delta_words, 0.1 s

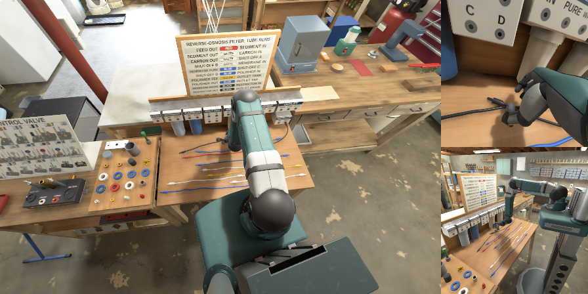R 28 938 651, -39 89 25, 36 -11 93, 18, tips 17 23 106, 17 70 108, 6 43 74. Base. Head -18 58. Camera 980, 0 85 53, 100 0 0

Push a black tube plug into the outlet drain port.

R left 10 down 7 away 6 ccw 2 tipright 1 close 7t500505500i500495500m500500500 E500500
